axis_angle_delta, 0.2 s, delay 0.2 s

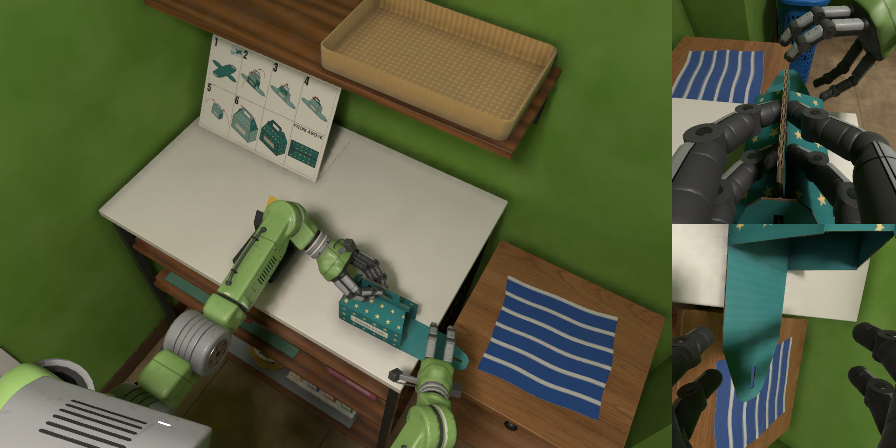R 592 -194 63, 79 21 -58, 56 15 82, 99, tips 19 -58 147, 18 57 147, -18 59 147, -18 -58 147. L 629 -26 137, 2 -87 -49, -100 -2 0, 0, tips 19 7 146, 18 -6 147, -18 -6 147, -18 7 146. Base. Camera 78 -238 1232, 50 28 -82, 48 -87 -1

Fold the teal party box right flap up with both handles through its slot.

right position: 0.0 0.0 0.0; gripper: 10.0; thumb: 0.0 0.0 0.0; index: 0.0 0.0 0.0; middle: 0.0 0.0 0.0; ring: 0.0 0.0 0.0
left position: 0.0 1.6 0.7; rotation: -1.00 0.04 0.01 6.1; thumb: 0.0 -2.2 -1.4; index: 0.0 3.4 -2.3; middle: 0.0 3.5 -2.5; ring: 0.0 -3.4 -2.3
base: 0.0 0.0 0.0
